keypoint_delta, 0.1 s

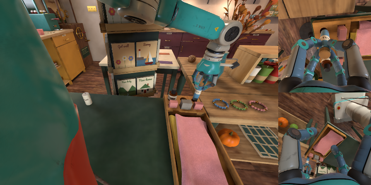R 330 79 -48, -1 100 1, -95 -1 30, 44, tips 0 -29 123, 96 0 109, 0 28 123, -95 0 110. L 274 272 391, 0 100 0, 57 0 -82, 18, tips 0 17 123, 16 0 123, 0 -15 123, -15 0 123. Base. Head 52 38. Camera 393, 0 62 79, 100 0 0

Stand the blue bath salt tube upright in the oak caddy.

R500500500504500499495500501t500500500i499500500m500500500r499500499 L500502501491500511508500487t500487494i482500490m498519490r519500490 B500500500
